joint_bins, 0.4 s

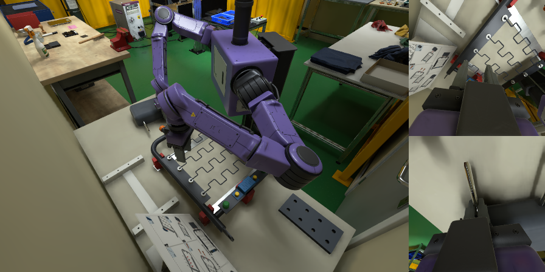R joints 114 26 42 117 -71 -58 -12, 402 -120 32, 2 -3 -100, 95 32 1, 10. L joints 147 96 52 134 -29 -136 63, 340 350 250, 0 0 -100, -50 -87 0, 40. Torso joints 757. Base. Camera 345 754 750, -13 -68 -73, -98 20 -2

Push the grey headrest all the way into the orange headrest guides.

130 134 126 146 112 128 122 1 128 128 128 128 127 128 128 108 129 128 128 128
